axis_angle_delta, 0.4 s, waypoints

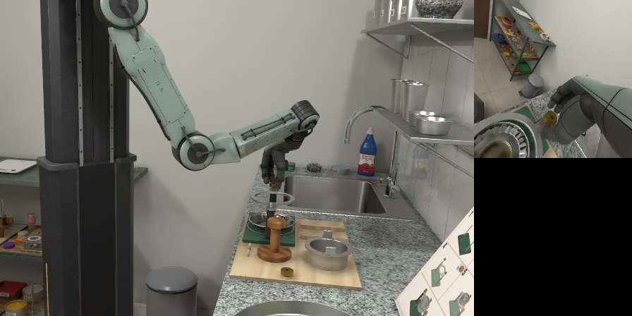R 129 512 1052, -1 0 -100, -95 30 1, 38, tips 19 28 149, 31 85 150, 8 85 150, -13 49 79. Base. Camera 1224 -585 1466, -74 63 -22, 64 77 5

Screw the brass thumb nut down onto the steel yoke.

position: 0.0 0.0 0.1; rotation: 0.01 0.06 1.00 8.5; gripper: 3.8; thumb: 0.0 0.0 0.0; index: 0.0 0.0 0.0; middle: 0.0 0.0 0.0; ring: 0.0 0.0 -0.1
base: 0.1 0.0 -0.1
